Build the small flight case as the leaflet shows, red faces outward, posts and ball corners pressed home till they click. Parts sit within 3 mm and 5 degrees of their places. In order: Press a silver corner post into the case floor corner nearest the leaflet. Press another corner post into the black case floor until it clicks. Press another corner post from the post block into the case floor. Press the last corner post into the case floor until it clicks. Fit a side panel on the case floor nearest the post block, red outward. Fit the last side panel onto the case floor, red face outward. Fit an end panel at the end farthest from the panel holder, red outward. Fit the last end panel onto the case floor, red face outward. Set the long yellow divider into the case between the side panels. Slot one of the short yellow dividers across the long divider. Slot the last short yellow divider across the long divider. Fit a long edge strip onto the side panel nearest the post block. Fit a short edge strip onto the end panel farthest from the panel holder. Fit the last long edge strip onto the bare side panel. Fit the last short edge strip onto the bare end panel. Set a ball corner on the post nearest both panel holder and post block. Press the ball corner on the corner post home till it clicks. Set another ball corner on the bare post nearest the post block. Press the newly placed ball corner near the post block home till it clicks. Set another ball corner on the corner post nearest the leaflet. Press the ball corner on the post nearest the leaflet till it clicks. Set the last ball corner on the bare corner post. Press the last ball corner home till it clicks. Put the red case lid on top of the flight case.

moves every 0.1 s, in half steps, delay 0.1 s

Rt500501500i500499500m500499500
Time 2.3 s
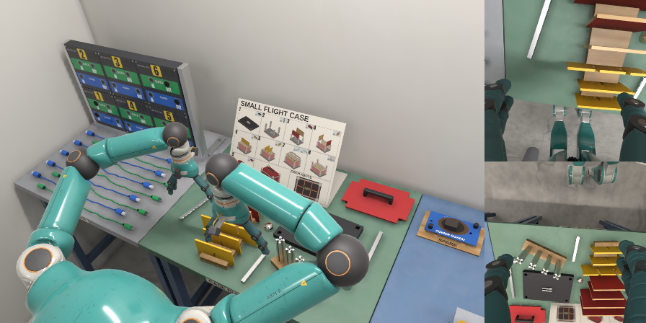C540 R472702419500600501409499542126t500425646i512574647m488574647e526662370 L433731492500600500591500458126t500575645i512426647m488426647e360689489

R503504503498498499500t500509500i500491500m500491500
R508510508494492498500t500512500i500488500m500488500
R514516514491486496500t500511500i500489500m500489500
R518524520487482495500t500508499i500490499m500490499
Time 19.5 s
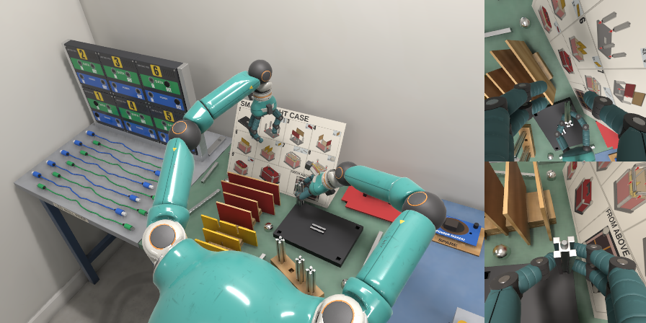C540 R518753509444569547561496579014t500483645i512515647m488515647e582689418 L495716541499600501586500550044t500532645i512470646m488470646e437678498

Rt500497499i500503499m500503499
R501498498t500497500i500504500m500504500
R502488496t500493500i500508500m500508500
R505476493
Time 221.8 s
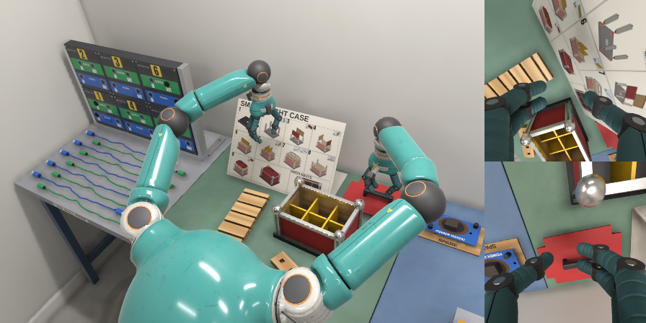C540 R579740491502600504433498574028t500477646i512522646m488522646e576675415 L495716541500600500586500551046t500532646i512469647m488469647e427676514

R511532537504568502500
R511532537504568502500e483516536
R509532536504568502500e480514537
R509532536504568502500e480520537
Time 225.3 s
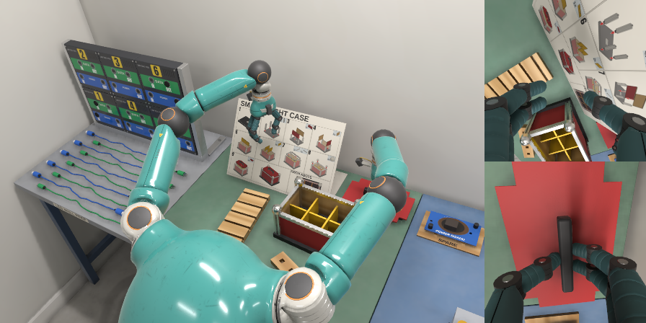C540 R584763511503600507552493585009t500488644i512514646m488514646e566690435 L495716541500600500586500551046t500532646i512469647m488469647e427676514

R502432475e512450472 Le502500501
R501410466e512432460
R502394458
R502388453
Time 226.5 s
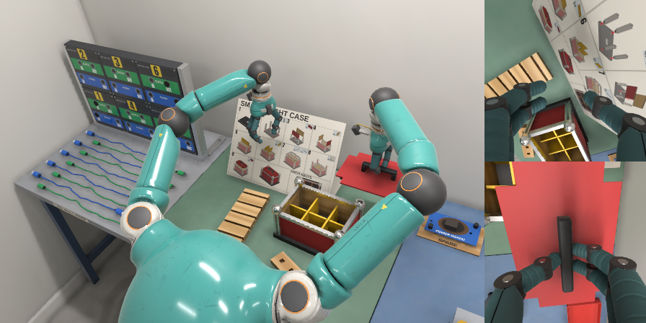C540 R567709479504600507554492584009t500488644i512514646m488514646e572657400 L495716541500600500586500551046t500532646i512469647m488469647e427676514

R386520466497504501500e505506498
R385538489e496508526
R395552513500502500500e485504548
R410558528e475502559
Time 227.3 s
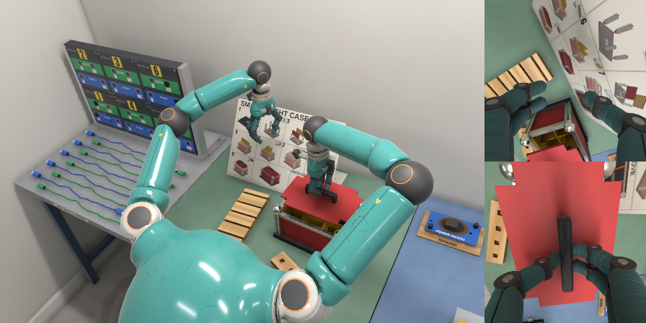C540 R529725480504600506556493582009t500488644i512514646m488514646e567659414 L495716541500600500586500551046t500532646i512469647m488469647e427676514

hold
hold
hold
R501510498500502500500
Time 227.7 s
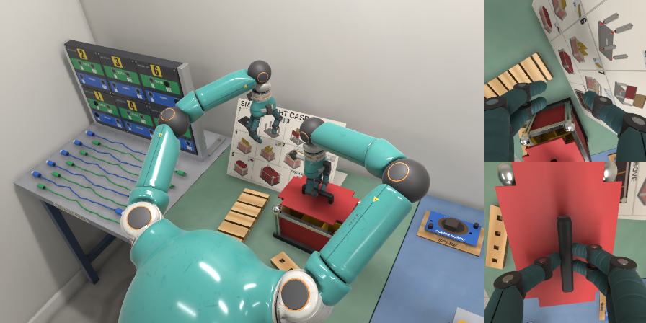C540 R528726481504600506556493582009t500488644i512514646m488514646e567659415 L495716541500600500586500551046t500532646i512469647m488469647e427676514

R501520498502502501500
R501526498
R501526498
R499526497501500498500
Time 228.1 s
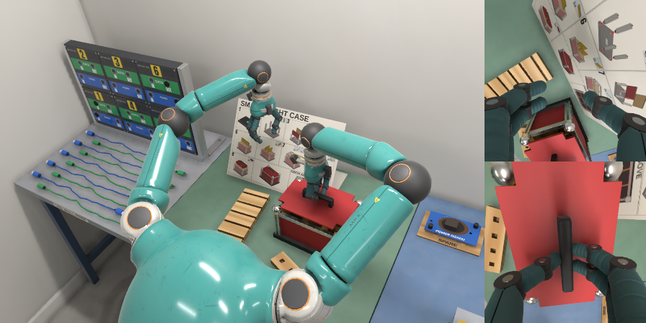C540 R529731480504600507557492582009t500488644i512514646m488514646e568661415 L495716541500600500586500551046t500532646i512469647m488469647e427676514

R498524499
R500518500
R500514500
R500508500
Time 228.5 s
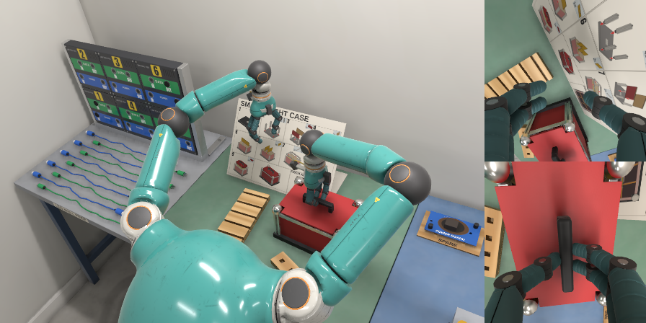C540 R528736480504600507557491582009t500488644i512514646m488514646e568663416 L495716541500600500586500551046t500532646i512469647m488469647e427676514

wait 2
R500502500t500516492i500486494m500486494
Rt500499500i500499500m500499500
Rt500499500i500501500m500501500
Rt500498500i500503500m500503500
R500500500t500497500i500504500m500504500
R500498500t500491500i500508500m500508500
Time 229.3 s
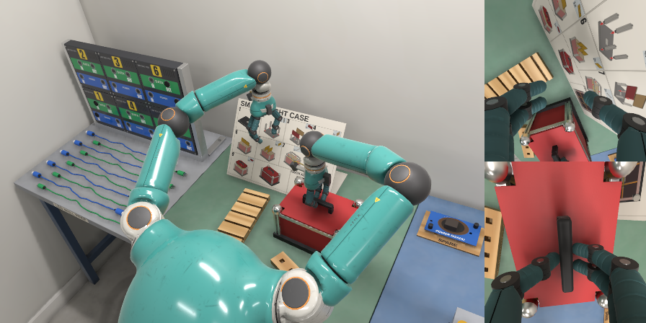C540 R528736480504600507557491582016t500484645i512517646m488517646e569663416 L495716541500600500586500551046t500532646i512469647m488469647e427676514

R500486500t500482500i500516500m500516500e493486495
R503474499e495484491
R510460491t500489500
R521450481i500504500m500504500
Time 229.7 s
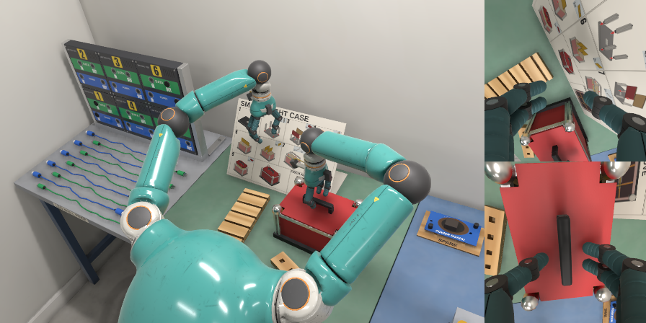C540 R529731479504600508557491582047t500468645i512532646m488532646e568660414 L495716541500600500586500551046t500532646i512469647m488469647e427676514

R541450463
R561450447
R574448437e532498412
R578444433
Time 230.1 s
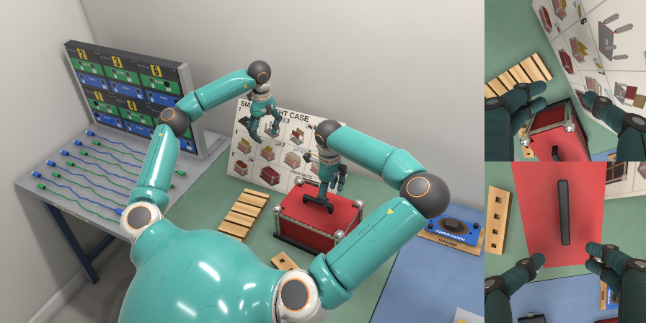C540 R542719469504600508557491582049t500466645i512533646m488533646e575659398 L495716541500600500586500551046t500532646i512469647m488469647e427676514

R572448437e530520422
R561456447e525524439
R545472465e512512460
R526482478
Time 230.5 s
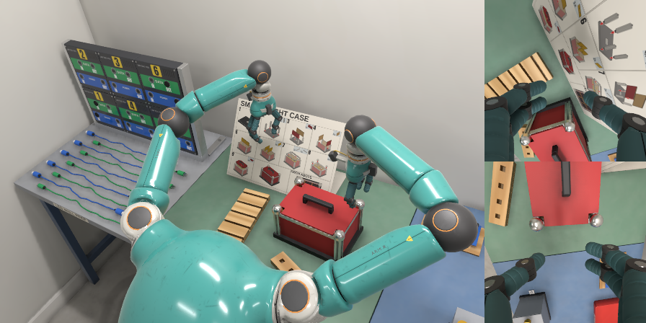C540 R555710457504600508557491582049t500466645i512533646m488533646e580663383 L495716541500600500586500551046t500532646i512469647m488469647e427676514

R511490489
R503498497
hold
hold
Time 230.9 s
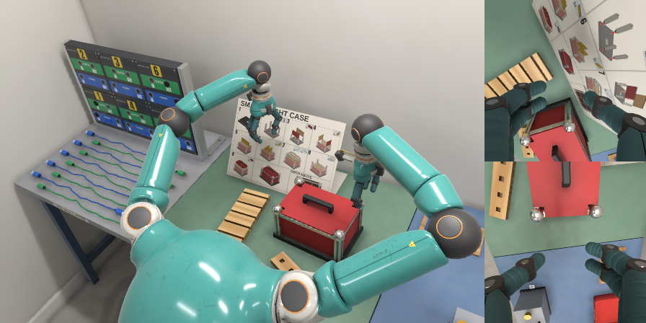C540 R557709456505600508557491582049t500466645i512533646m488533646e580663382 L495716541500600500586500551046t500532646i512469647m488469647e427676514

hold
hold
hold
hold
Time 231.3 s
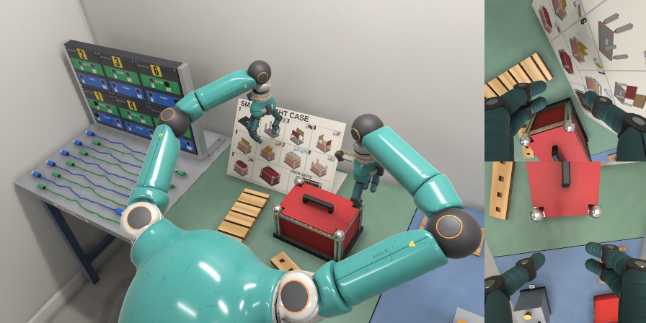C540 R557709456505600508557491582049t500466645i512533646m488533646e580663382 L495716541500600500586500551046t500532646i512469647m488469647e427676514

hold
hold
hold
hold
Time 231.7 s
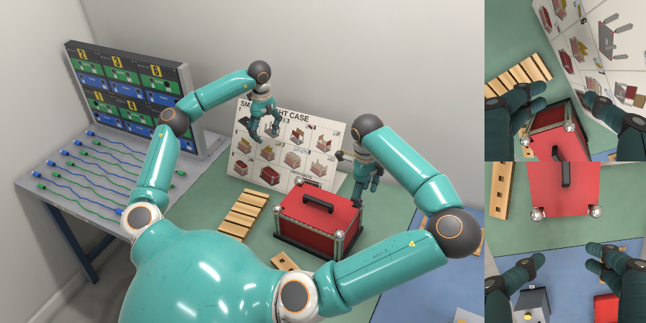C540 R557709456505600508557491582049t500466645i512533646m488533646e580663382 L495716541500600500586500551046t500532646i512469647m488469647e427676514

done
